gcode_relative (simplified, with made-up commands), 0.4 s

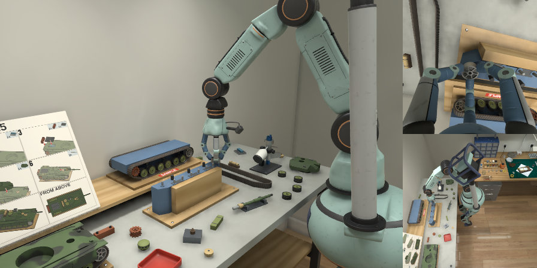R 409 41 121, -1 0 -100, 45 89 0, 25, tips 0 -21 145, 19 11 145, -17 10 146. Base. Camera -151 973 530, 53 -80 -28, -83 -55 0

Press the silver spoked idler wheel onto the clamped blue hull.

G91 G1 X-0.2 Y-0.1 Z-20.1 A0.0 B0.0 C0.0 S9.7
M100 (thumb) 0.0 5.5 -4.6
M100 (index) -5.4 -2.8 -7.1
M100 (middle) 6.2 -3.1 -7.6
